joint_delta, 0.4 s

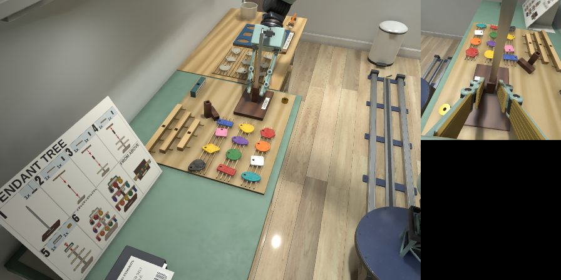R joints 18 52 94 47 60 38, 821 -40 931, -1 67 -74, 100 1 -1, 36. Torso joints 160. Base. Camera 605 1036 1656, 26 -68 -68, -93 -36 0

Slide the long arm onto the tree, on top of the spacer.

R510487485478515518500
